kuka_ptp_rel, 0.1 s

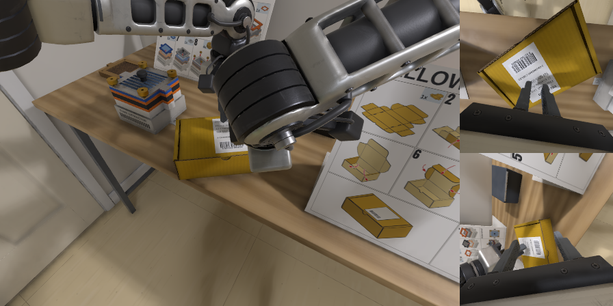R joints 115 20 -105 129 -106 94 18, 387 -78 153, 59 -21 -78, -81 -7 -59, 70. L joints 106 0 -114 63 -66 77 16, 515 -19 97, 2 0 -100, 65 76 1, 21. Torso joints 335. Base. Head -2 47. Camera 120 -3 408, 68 -3 -73, -4 -100 0

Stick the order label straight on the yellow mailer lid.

R: PTP_REL {A1 0.67, A2 2.08, A3 1.28, A4 -0.98, A5 3.97, A6 0.49, A7 -3.83}
L: PTP_REL {A1 -0.13, A2 0.57, A3 0.70, A4 1.70, A5 -0.92, A6 0.08, A7 -6.13}
L: GRIP(24.0)
